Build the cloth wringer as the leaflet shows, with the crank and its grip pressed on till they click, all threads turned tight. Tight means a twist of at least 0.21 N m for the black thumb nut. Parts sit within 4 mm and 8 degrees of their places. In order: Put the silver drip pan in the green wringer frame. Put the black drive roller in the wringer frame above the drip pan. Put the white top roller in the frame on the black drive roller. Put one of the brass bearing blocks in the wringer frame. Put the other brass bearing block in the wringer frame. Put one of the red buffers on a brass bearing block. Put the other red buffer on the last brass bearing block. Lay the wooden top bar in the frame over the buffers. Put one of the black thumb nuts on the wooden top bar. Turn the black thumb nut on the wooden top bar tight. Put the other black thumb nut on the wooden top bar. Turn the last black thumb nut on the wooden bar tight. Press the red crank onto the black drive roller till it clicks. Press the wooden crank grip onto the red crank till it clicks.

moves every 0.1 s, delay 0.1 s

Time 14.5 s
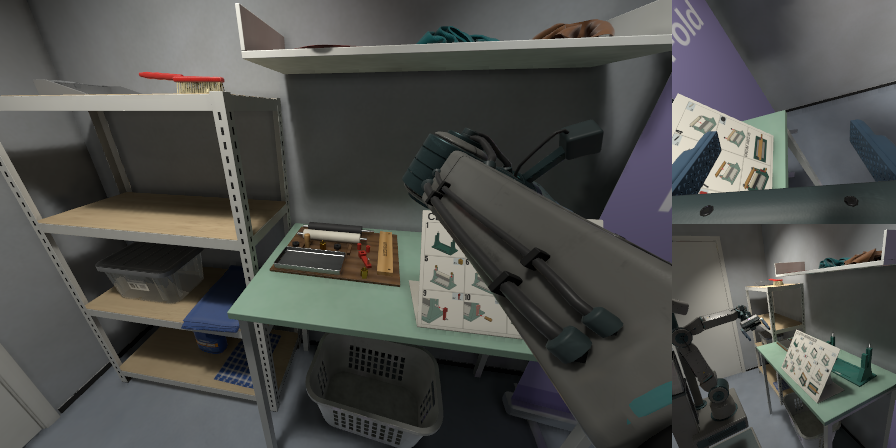C525 R583541317591542501488529405110e530533231

hold
R500499500
R500496500e500496500
R500492500e500491500
R500487500e500486500
R500484500e500483500
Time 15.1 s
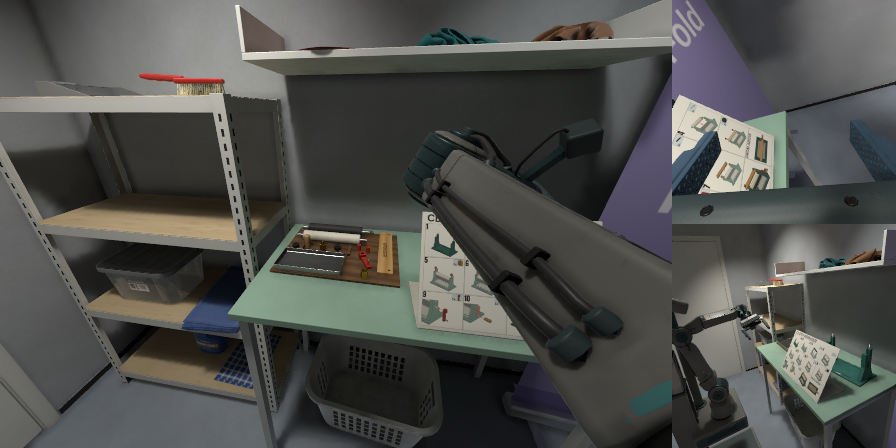C525 R583541317591542501488529405110e530532231

R500480500e500480500
R501476500e500479500
R501473500e500479501
R500476500e500479501
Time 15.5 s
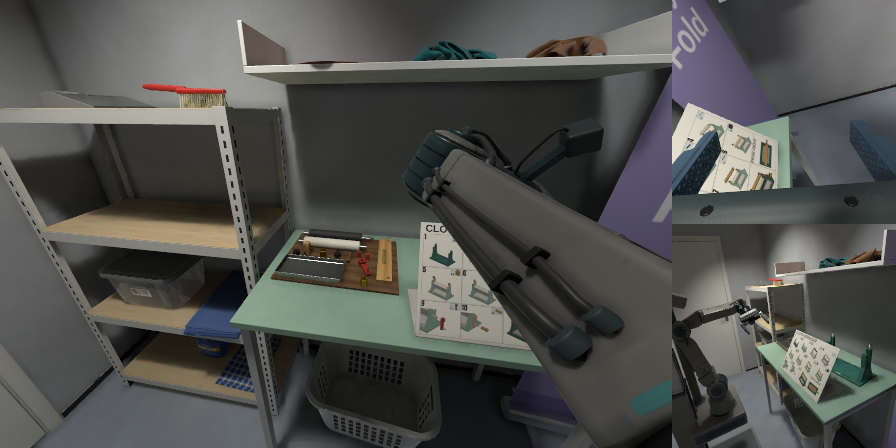C525 R583540317591542501488529405110e530532231

R500478500e500479500
R500479500e500479500
R500480500e500479499
R500480500e500479500
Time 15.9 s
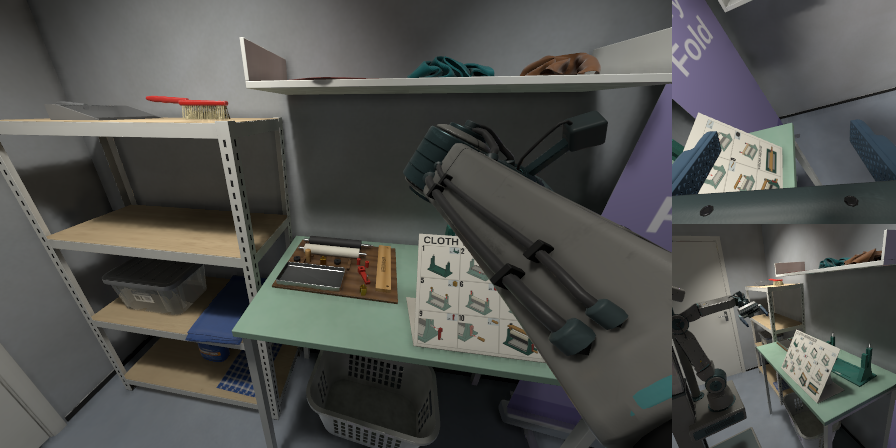C525 R583539317591542501488529405110e530532231

R500479500e500479500
R500479500e500479500
R500479500e500479500
R500479500e500479500
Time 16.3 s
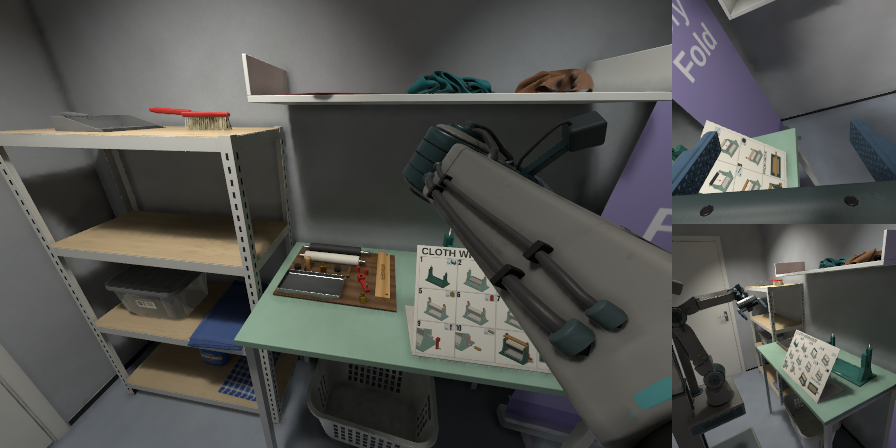C525 R583540317591542501488529405110e530532231

R500478500e500479500
R500479500e500479500
R500480500e500479500
R500479500e500479500
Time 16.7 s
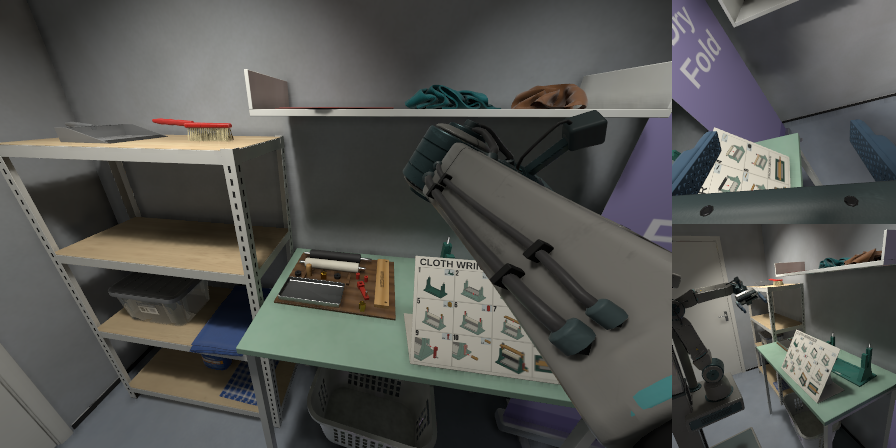C525 R583539317591542501488529405110e530532231

R500479500e500479500
R501480500e500479500
R501480500e500479500
R500479500e500479500
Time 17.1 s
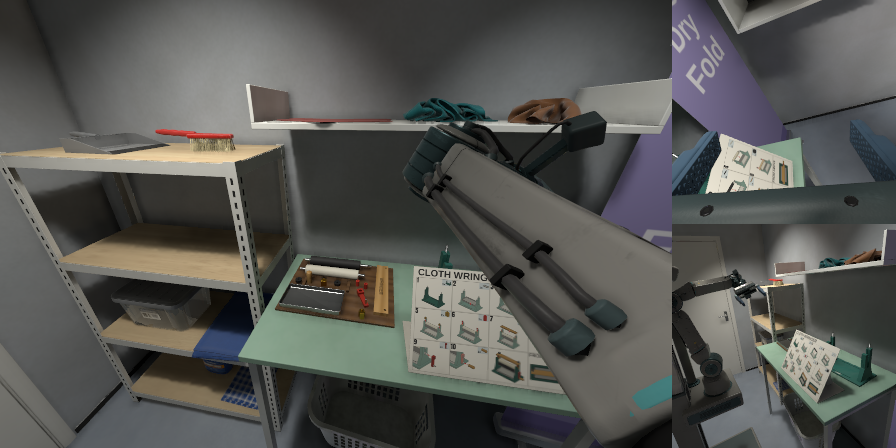C525 R583540317591542501488529405110e530532231

R500478500e500479500
R500479500e500479500
R500480500e500479500
R500479500e500479500
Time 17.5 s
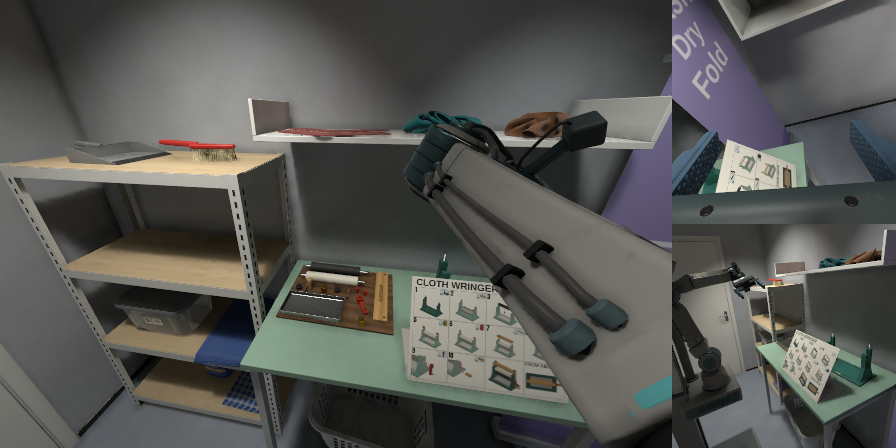C525 R583540317591542501488529405110e530532231

R500479500e500479500
R500479500e500479500
R500479500e500479500
R500479500e500479500
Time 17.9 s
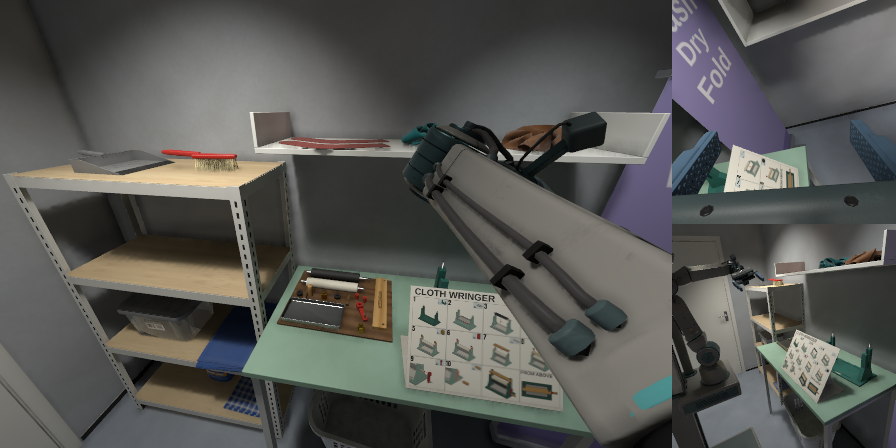C525 R583540317591542501488529405110e530532231

R500481500e500479499
R500484500e500479499
R500489500e500484499
R501493500e500491499
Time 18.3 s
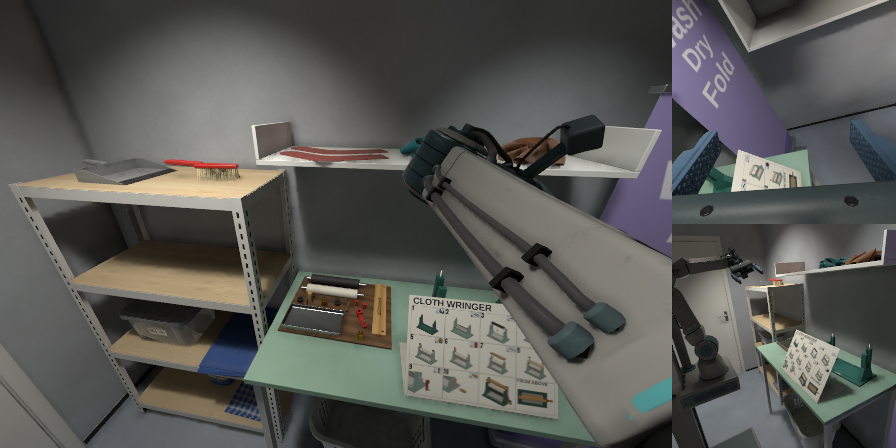C525 R583541317591542501488529405110e530532231

hold
hold
hold
B504500500
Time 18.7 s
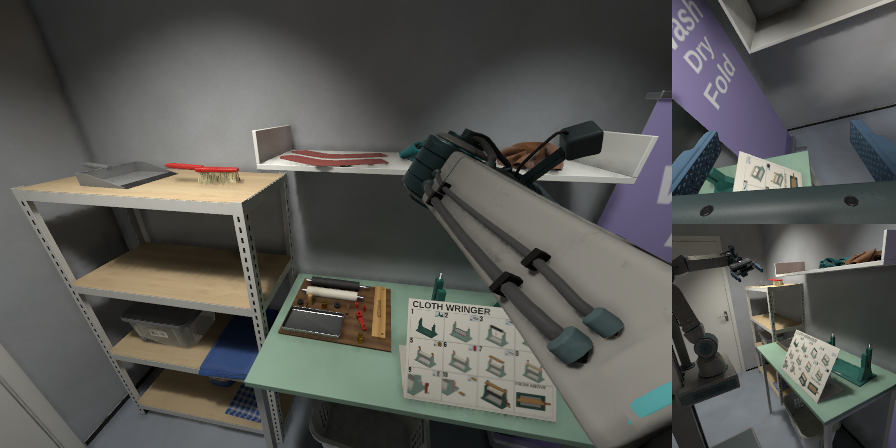C525 R583541317591542501488529405110e530533231

B513500498
B526500496
B539500494
B550500493
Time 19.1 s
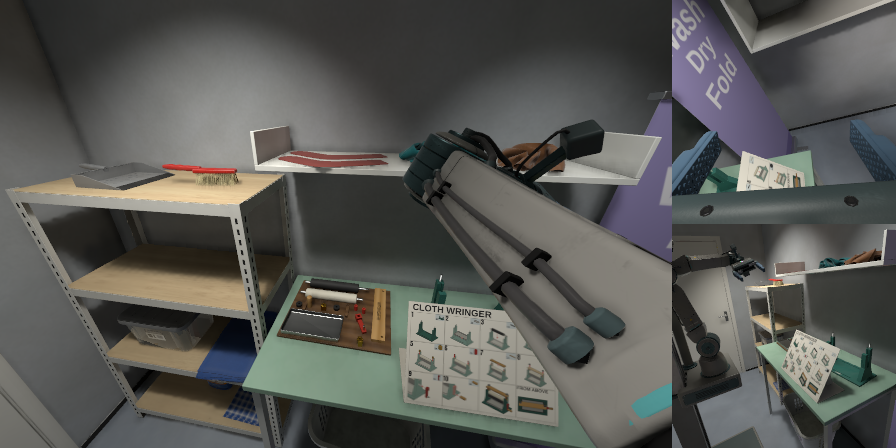C525 R583541317591542501488529405110e531533234

B558500492
R500500501 B563499491
B565499491
B564499492
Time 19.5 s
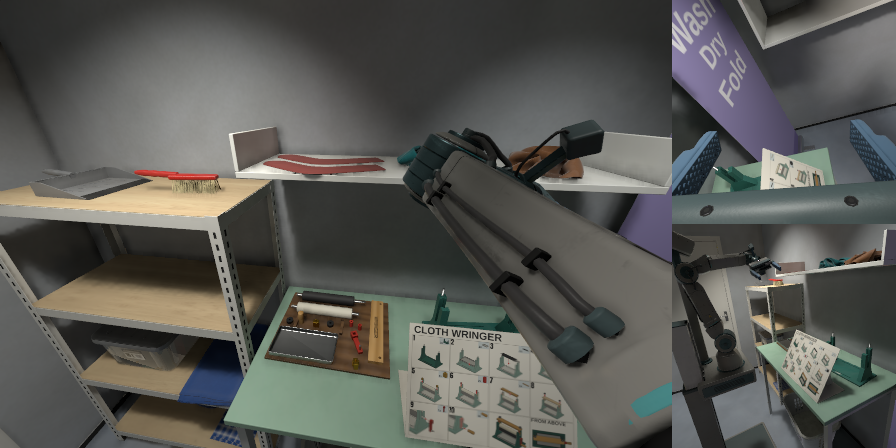C525 R583541317591542501488529405110e531533234

B560500494
B553500494
B543500494
B532500495
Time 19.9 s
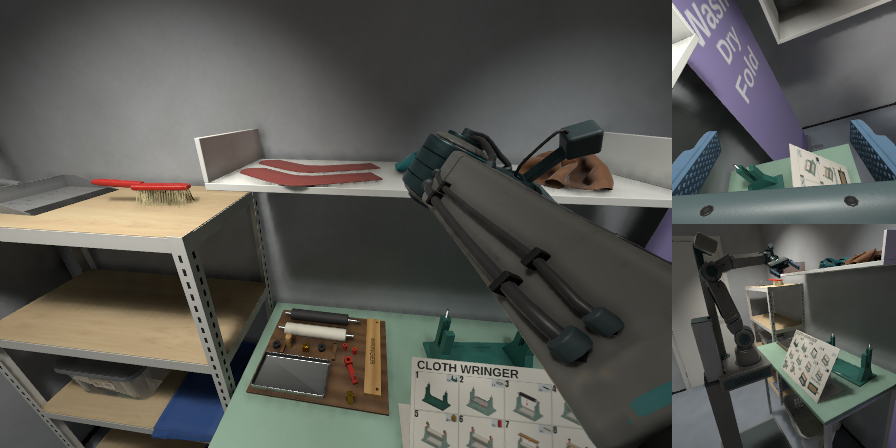C525 R583541317591542501488529405110e530533232

B520500497
hold
hold
hold
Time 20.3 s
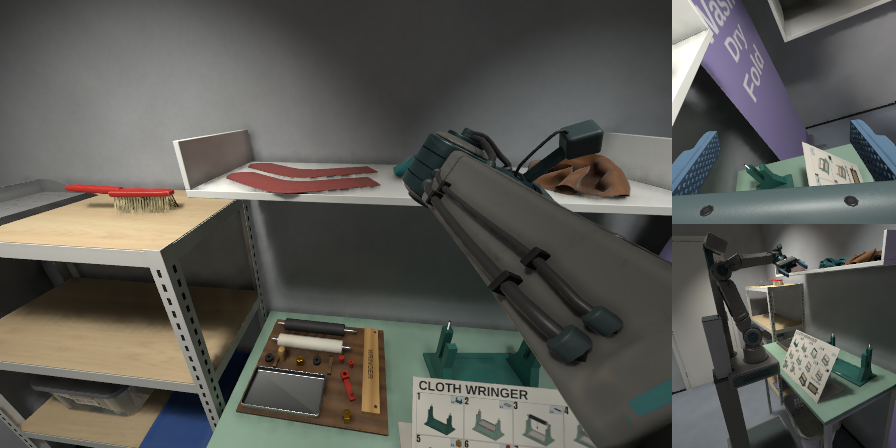C525 R583541317591542501488529405110e530533230

hold
hold
hold
hold
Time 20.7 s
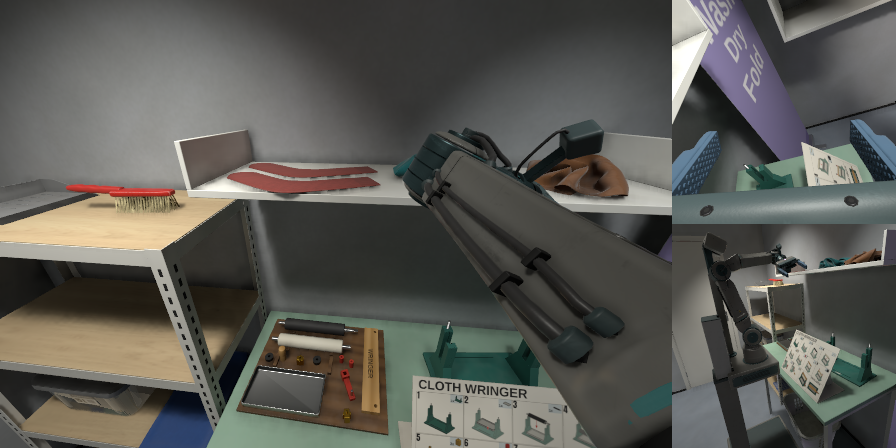C525 R583541317591542501488529405110e530533231

hold
R494508503500499503500
R485517505501499507500
R475529509501497515500
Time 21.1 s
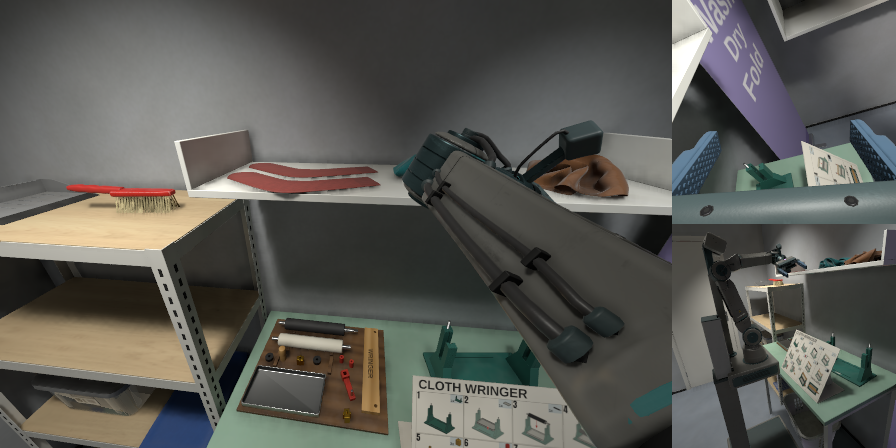C525 R581543317590544502488529405110e530533231

R466540513502495524492
R458548516503493532500
R453551517504491538489
R450552518506489540500
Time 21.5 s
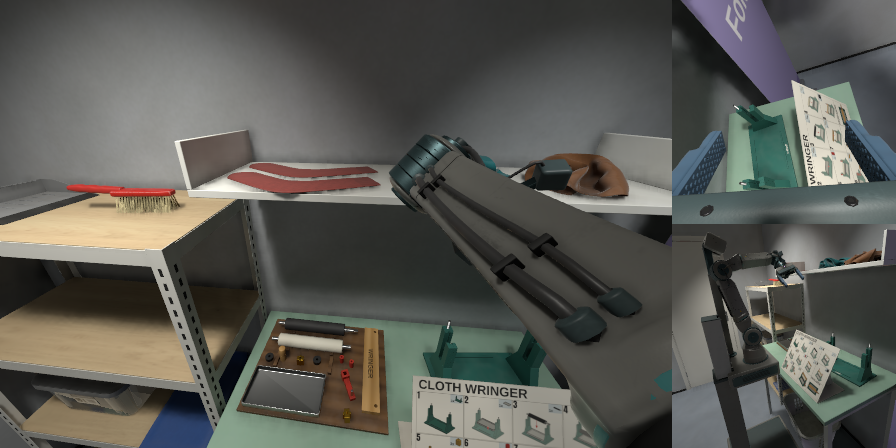C525 R566561323567574510485527405091e534533231

R449551519507488539486
R449550519508488535500
R449549519509489530486
R450548518508491524500
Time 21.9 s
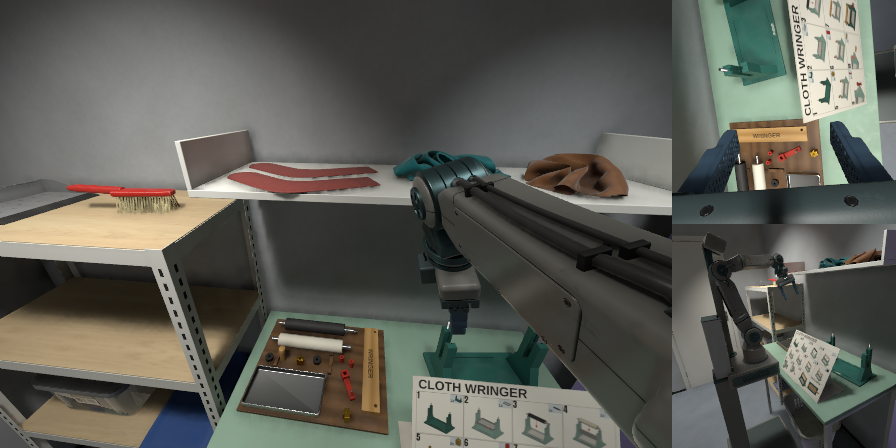C525 R544583331518595527486529405064e538533229

R452547518507493518485
R453548518504495511500
R454549517502496507488
R455549516500496505500
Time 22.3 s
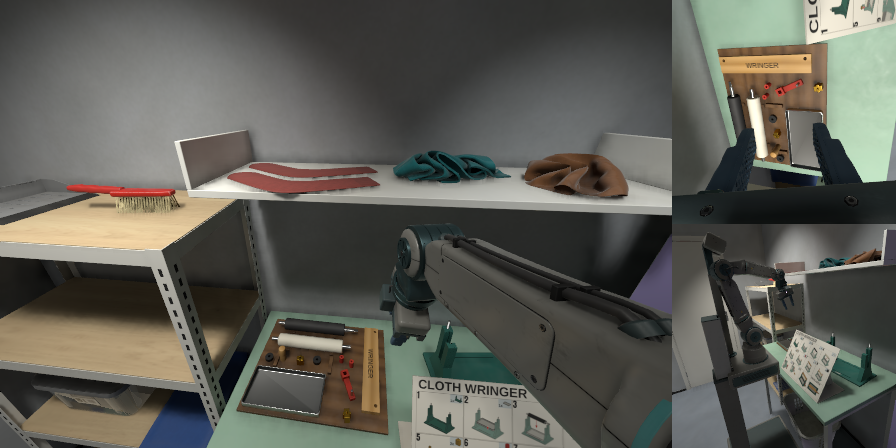C525 R524603339494594534487533407036e540531236

R456549515499497504492
R456549515497499502500
R456550515495500499500
R457550513492501496500
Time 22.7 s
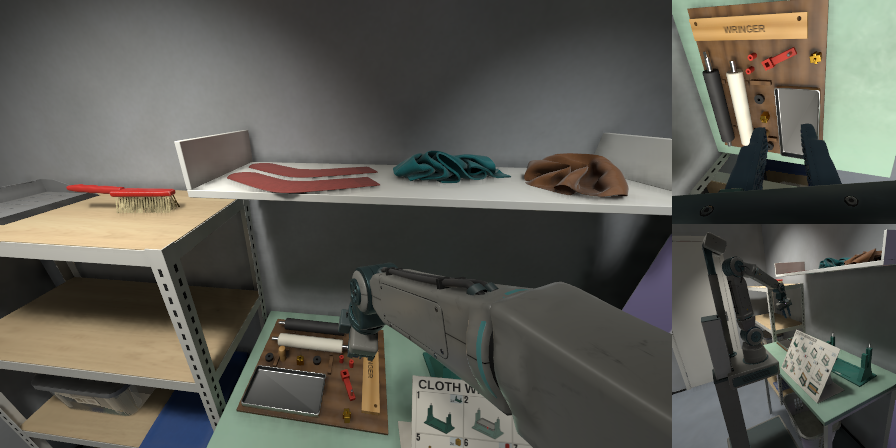C525 R506624345490595531488529405028e538529258

R458550511490501493500
R458550508489502490500
R458551507489502488497
R459551506489502487497
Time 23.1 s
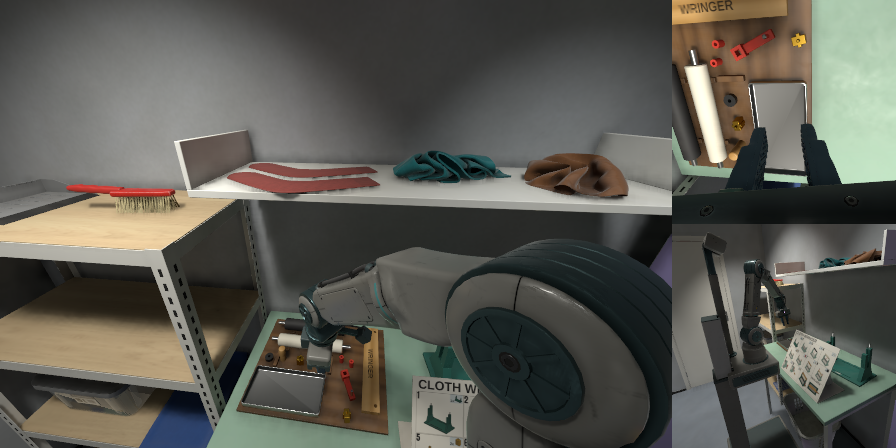C525 R488645349502599516488516402028e528536290

R461550506490502488500
R464548506491502489500
R467545505493502491500
R474536504496501494500
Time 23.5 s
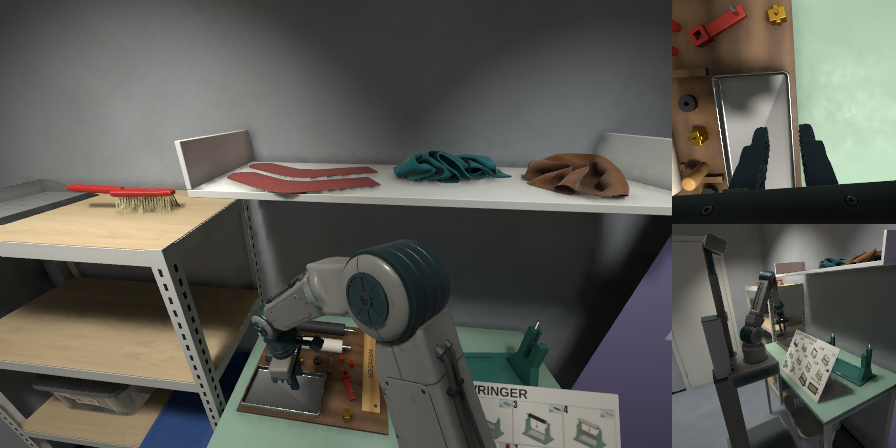C525 R472666352519598500487503401025e510554312

R482527503498500496500
R492519502
R499516501
R502509500
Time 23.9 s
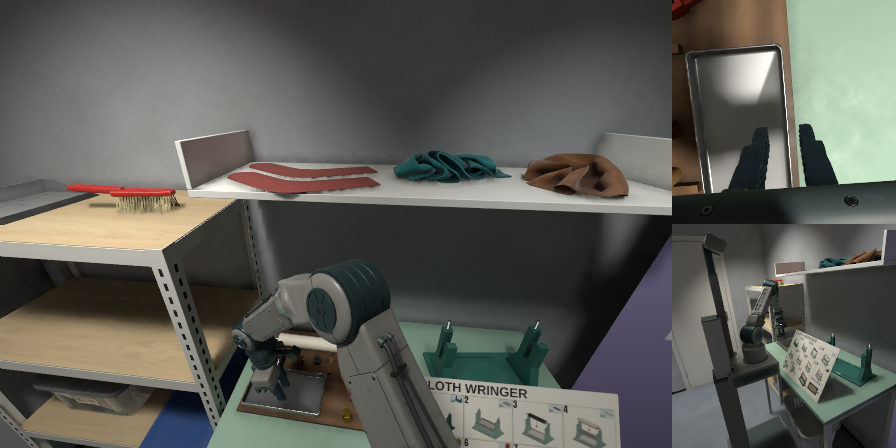C525 R465677354525597497487500401025e503562318

hold
hold
hold
R500508500
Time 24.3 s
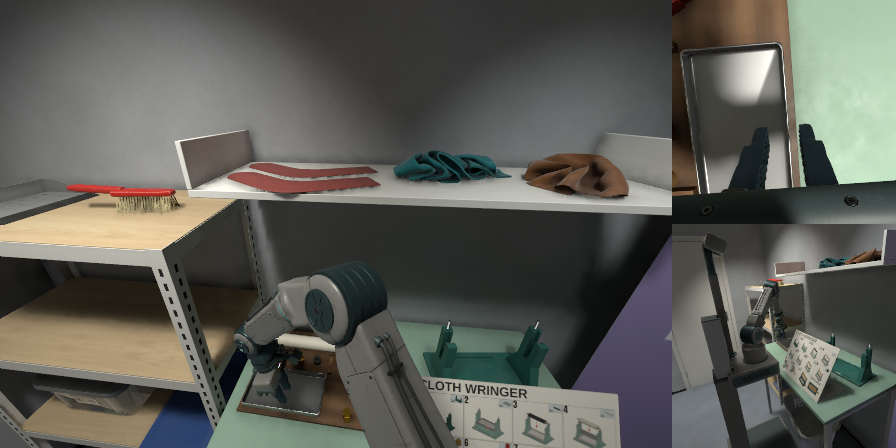C525 R466678354524597497487501401025e503562318

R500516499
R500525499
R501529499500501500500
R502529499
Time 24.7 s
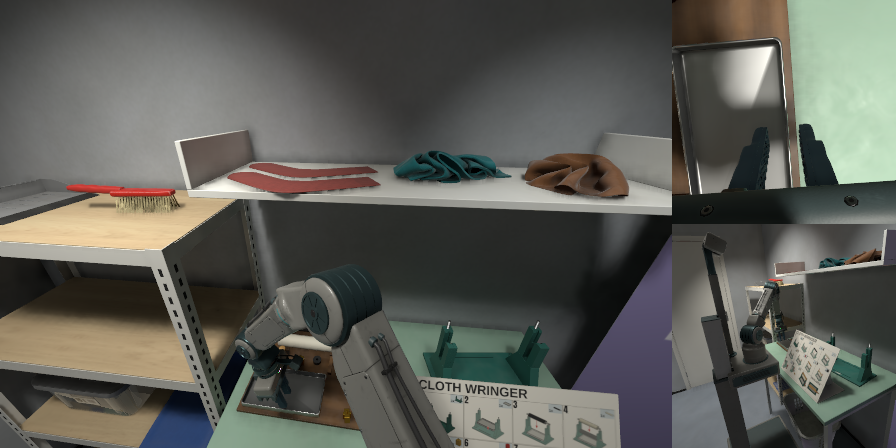C525 R465686353524597497486500401025e500568321

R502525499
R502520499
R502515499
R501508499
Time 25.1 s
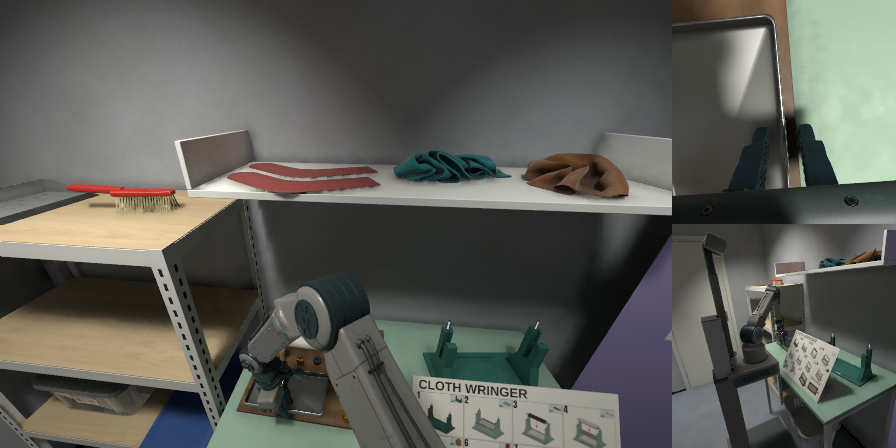C525 R466696353524597497486500401025e498573324

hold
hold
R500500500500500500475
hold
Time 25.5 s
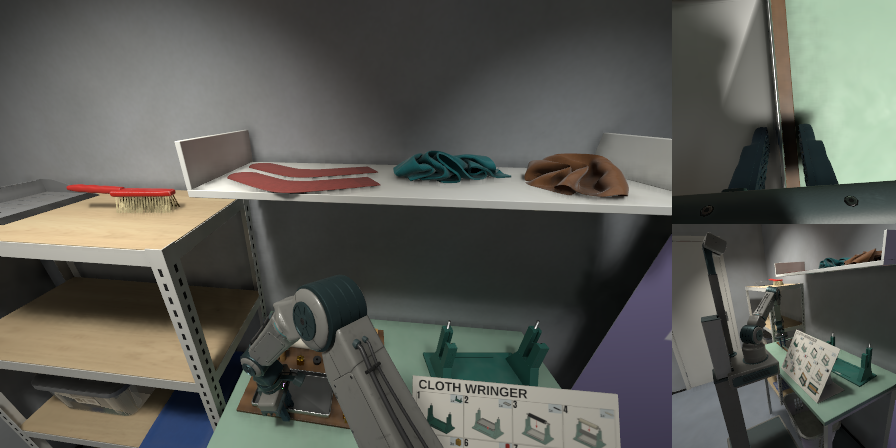C525 R466698353524597497486500401025e498573324

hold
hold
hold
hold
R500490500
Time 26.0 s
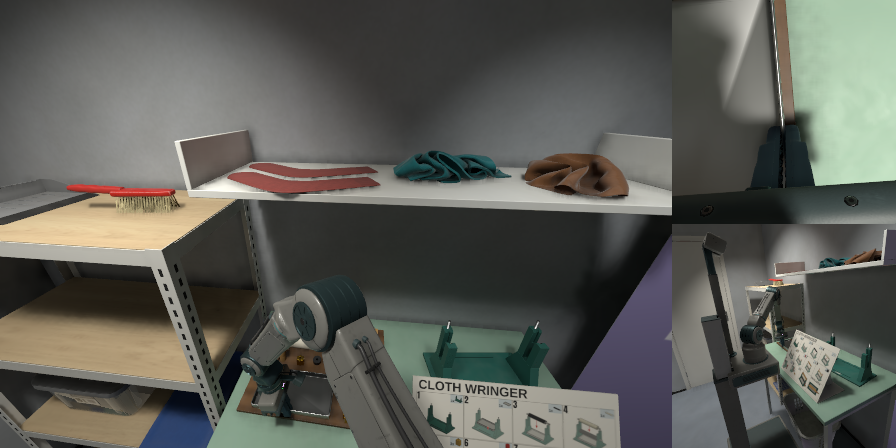C525 R466698353524597497486500401002e498573324

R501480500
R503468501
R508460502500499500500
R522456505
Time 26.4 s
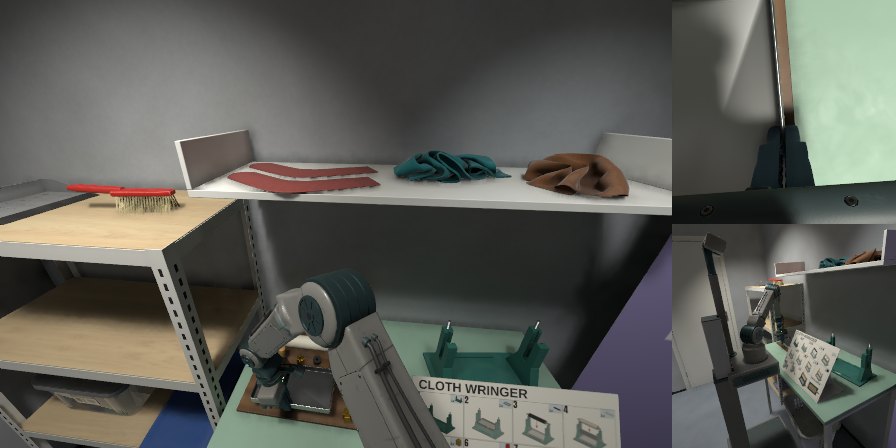C525 R468686353524597497486500401003e502565320

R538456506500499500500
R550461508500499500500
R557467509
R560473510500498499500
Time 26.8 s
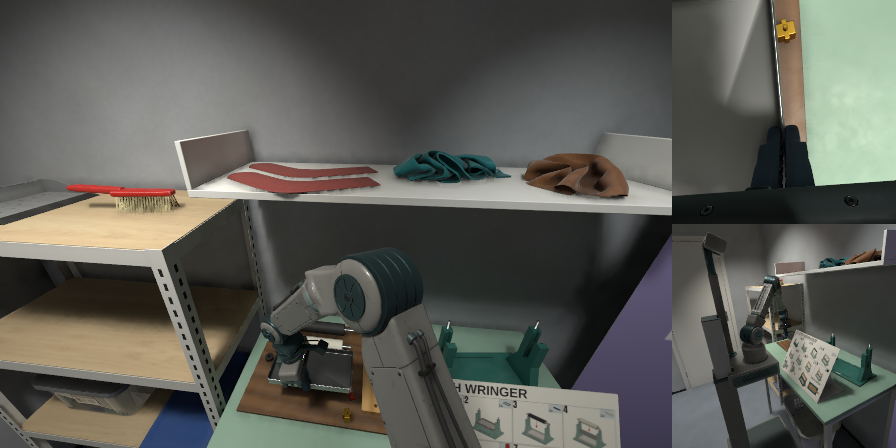C525 R487669356524597497488500401003e518552314

R562475510
R562476510500498500500
R562476510500498500500
R562475510500498499500
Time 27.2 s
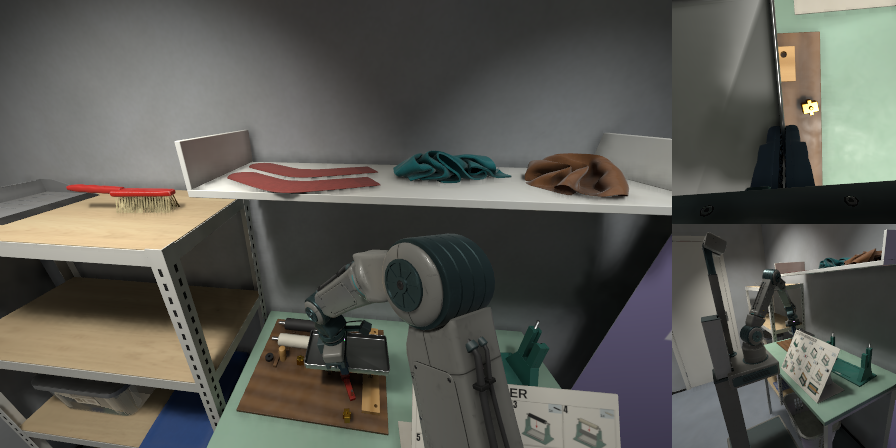C525 R513659360524597498491500400003e532544306

R560473510500498499500
R559471509500498500500
R559470509501498500500
R560471508501498500500
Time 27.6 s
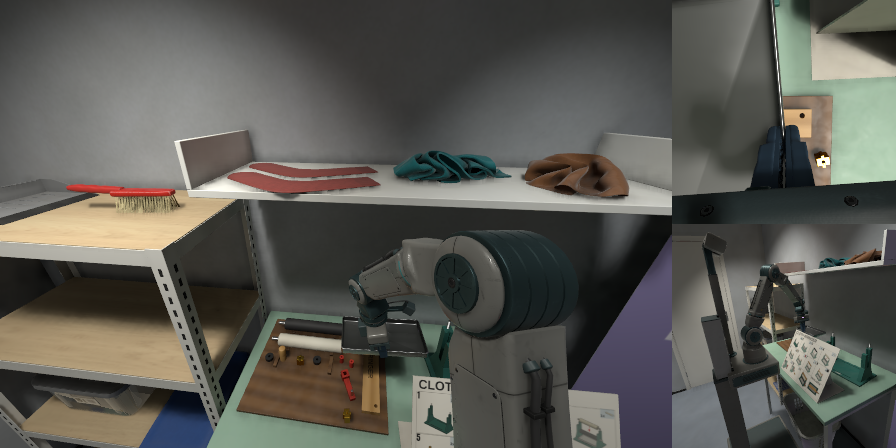C525 R539648364524597498495500400003e542538297

R560472507500498499500
R562475506500498499500
R563480505
R565486503501499500500
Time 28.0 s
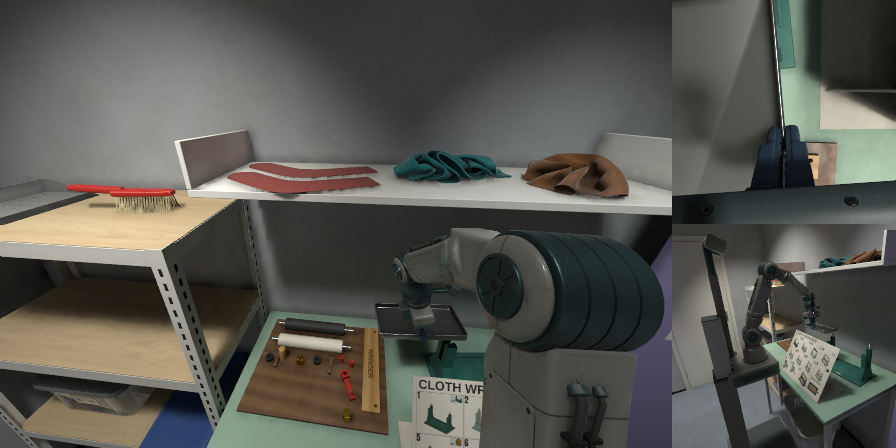C525 R565637366524597499497499400003e549536292

R566491501500498500500
R567496500
R567500499
R566503499
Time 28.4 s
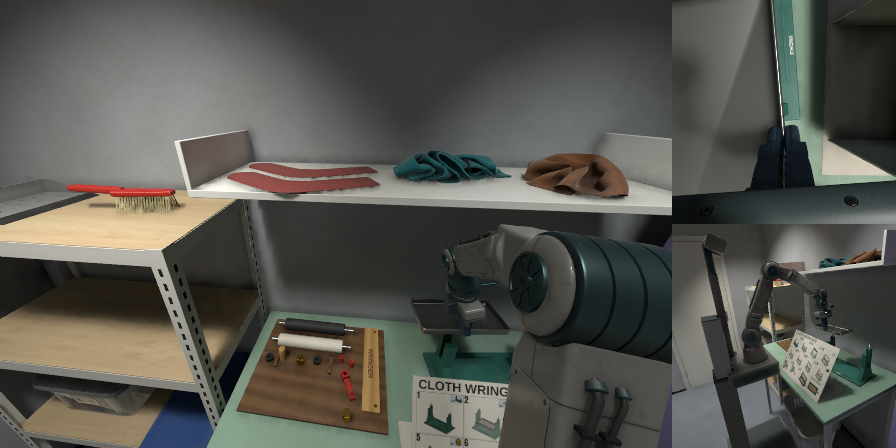C525 R593635366524597499499499400003e558538293

R565504498
R560505498
R552505498
R538504498
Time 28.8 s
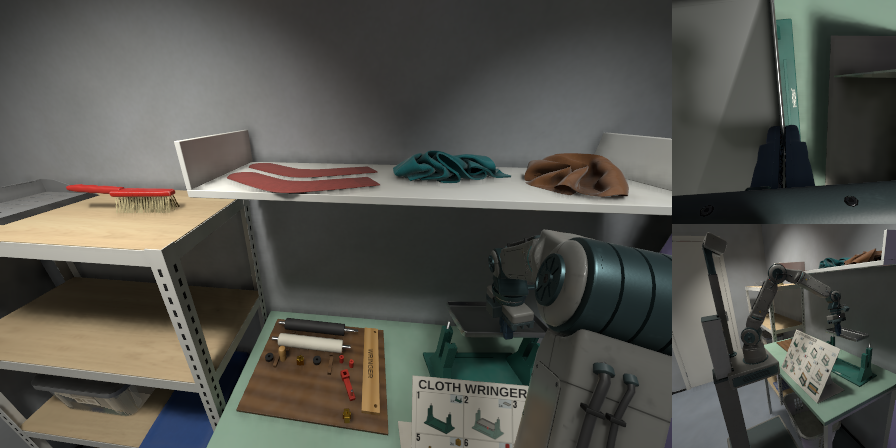C525 R619637366524597499499499400003e569543297

R525502499
R512501499
hold
hold
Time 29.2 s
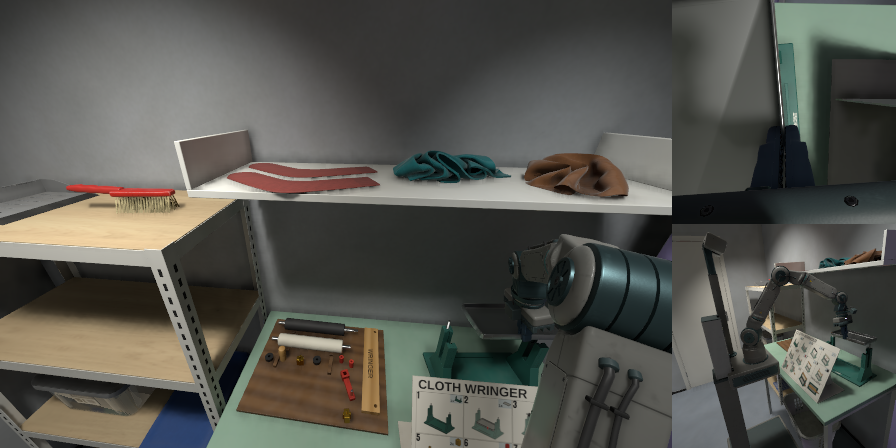C525 R626638365524597499499499400003e572545298

R499499500501500500500
hold
R500500500
R501506501
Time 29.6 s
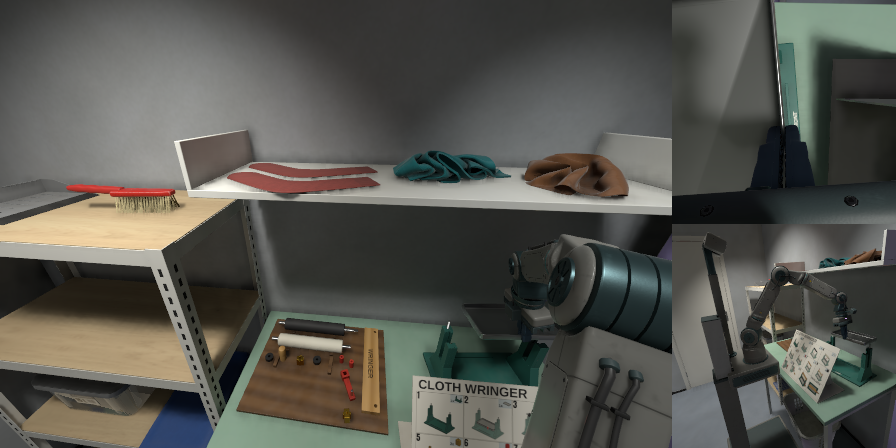C525 R626638365524597499499500400003e572544298

R502513501501500500500
R503521500
R502526499
R501534499
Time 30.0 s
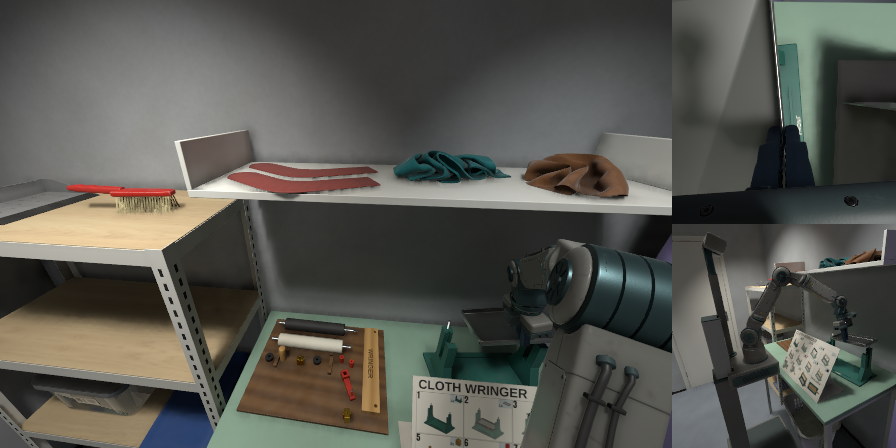C525 R627646366525597501499501400002e574546300

R500538501499500501500
R499541500
R499541500498500502500
R500541498
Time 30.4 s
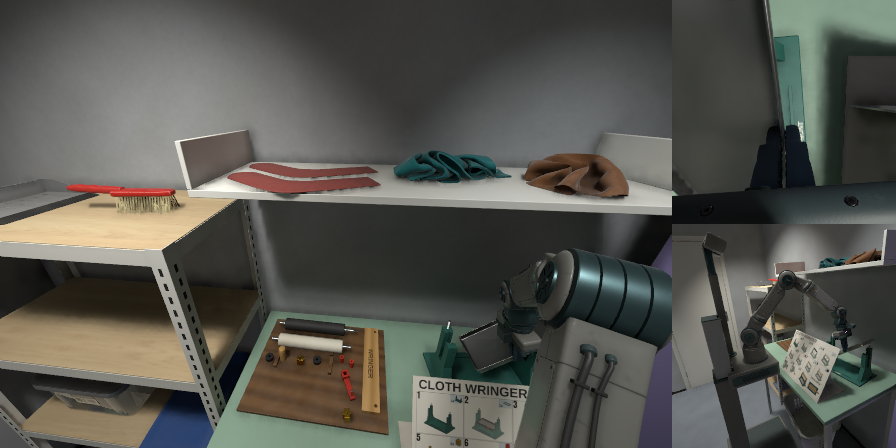C525 R627662366526597500500500400003e577552307

R501541500498500502500
R501539500
R500540499
R501540499499501500500
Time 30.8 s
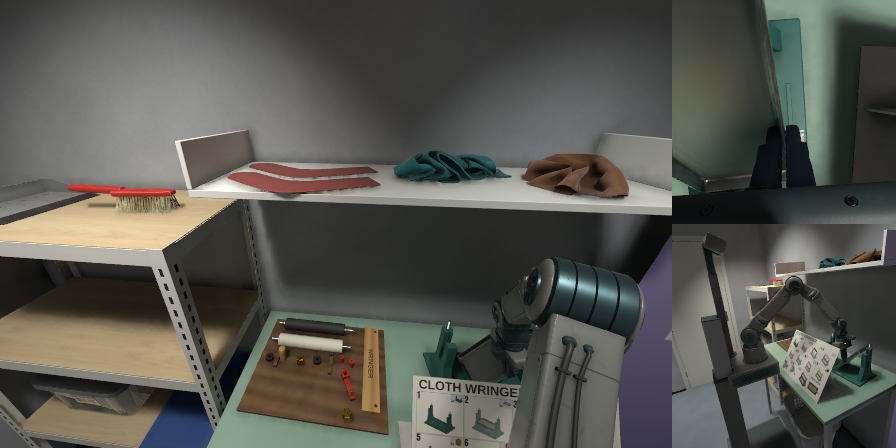C525 R627676367525597500502499400004e582559314

R504550497497503500500
R504503505500500501500 B500500500
hold
R505503505
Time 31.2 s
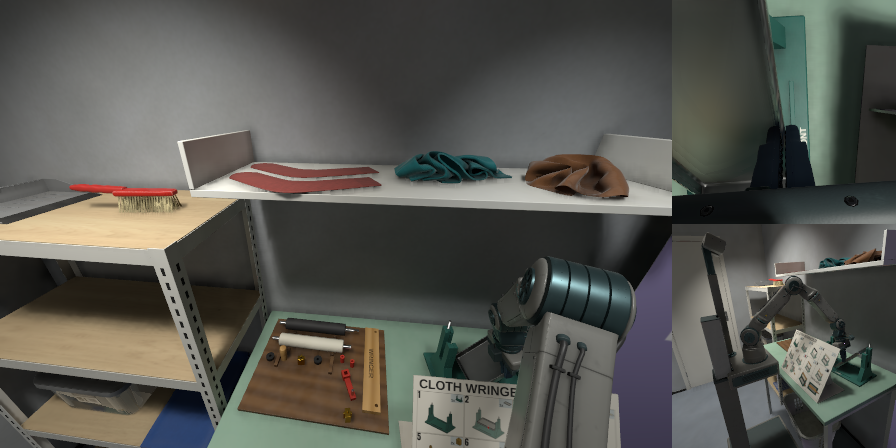C525 R626676367527596501504499400003e579559314

hold
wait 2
R502503502
R502502501
R501501501
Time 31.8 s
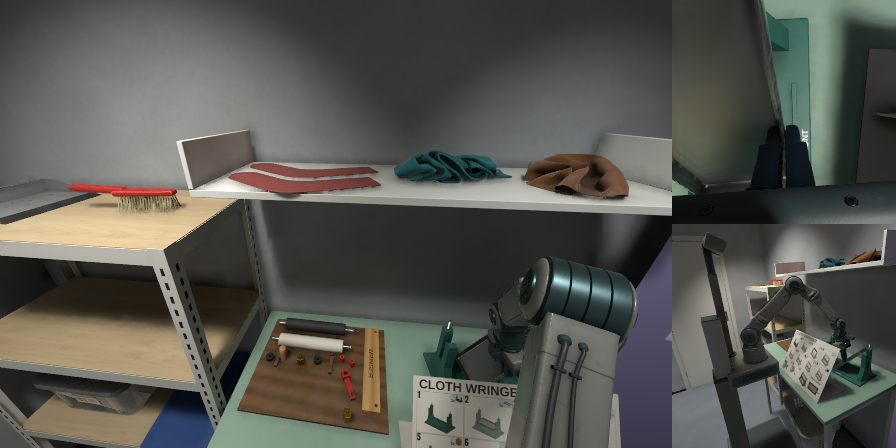C525 R626676367527596501504500400003e580559314

hold
R500500500
R500499500
R499499500
R493499501
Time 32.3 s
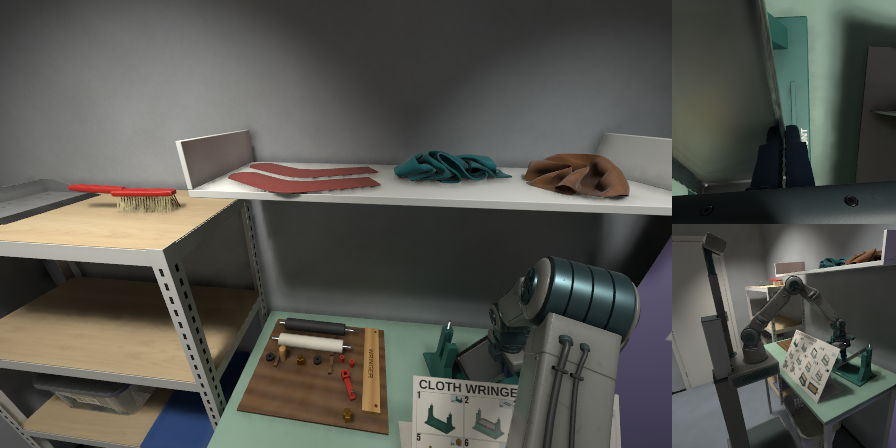C525 R626676366526597501504500400003e579558313

R486499501
R479499502502500500500
R478500503
R479499503502500500500
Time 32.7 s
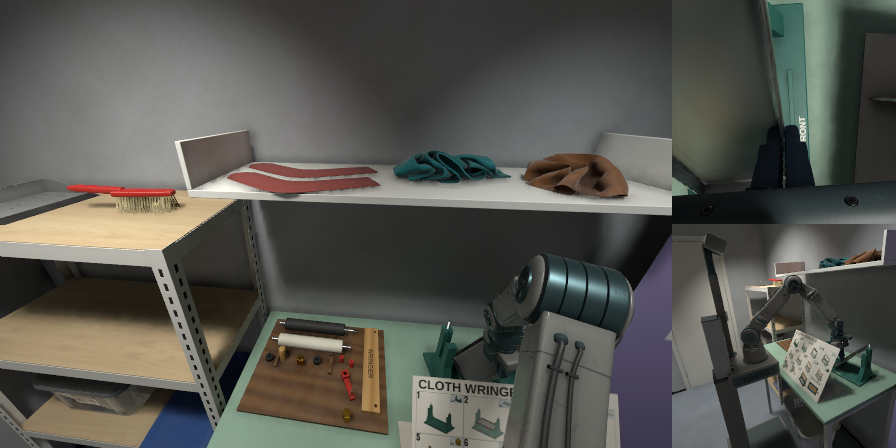C525 R620677366526597501502501400003e575556313

R482499503
R489499503502500499500
hold
hold
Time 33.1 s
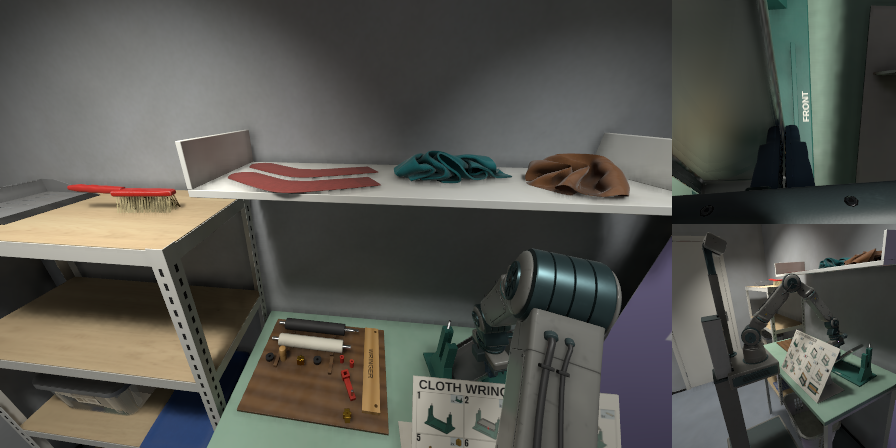C525 R614676367526596503502502400003e572555313

R500500500
hold
R498501499500501501500
R496502497499502501500
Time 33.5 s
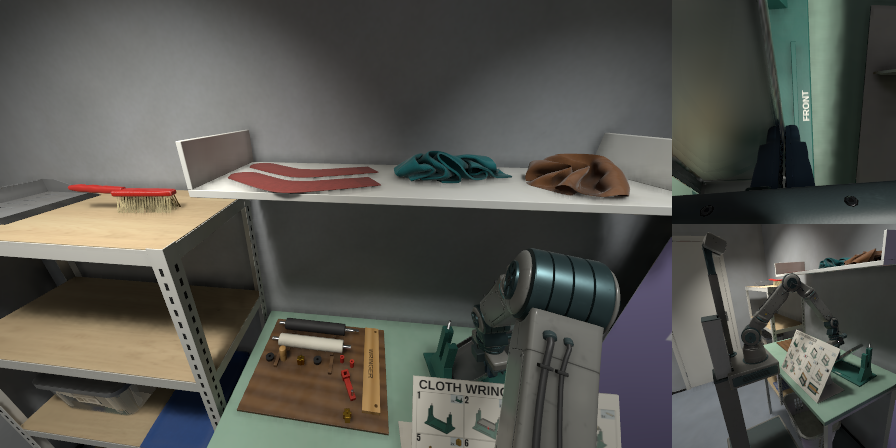C525 R614677367525597502502502400003e573555313

R495503497499503501500
R497504498499502501500
R501505499
R504506499
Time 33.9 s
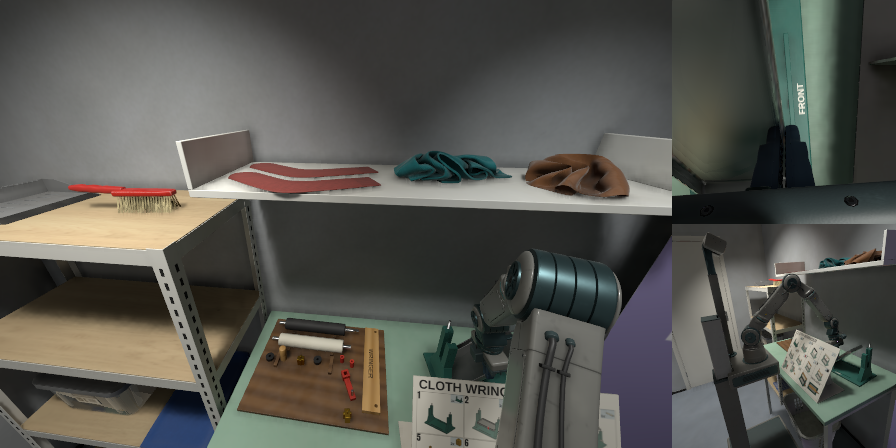C525 R613678366523597501499501400003e573556314

R504507499
R504507499
R504506499
R504506499
